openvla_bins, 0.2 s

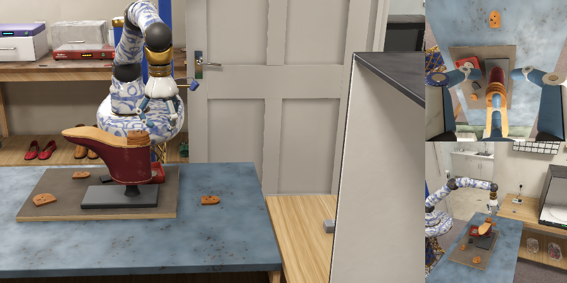R -136 -45 1368, 2 91 41, -50 36 -79, 54, tips 0 -35 137, 30 18 136, -30 18 136. Base. Camera 721, 0 -93 -37

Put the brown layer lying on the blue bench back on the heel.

155 152 140 127 126 129 98 128 128 128 128 128 128 127 128 128 128 128 128
